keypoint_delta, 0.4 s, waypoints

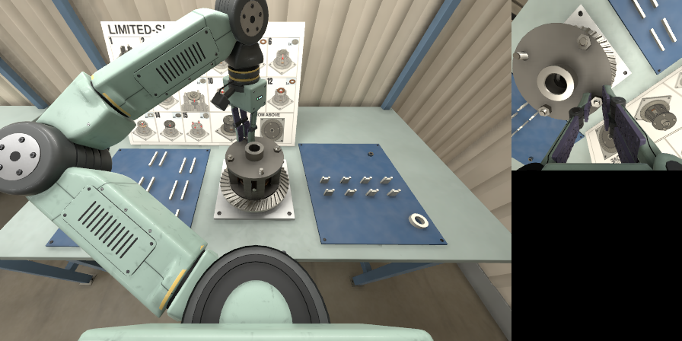R -24 297 376, 0 100 0, -75 0 66, 18. Base. Head 0 50. Camera 458, 0 77 64, 100 0 0

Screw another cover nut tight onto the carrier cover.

R499500499511500491489500511 B500500500 E499500
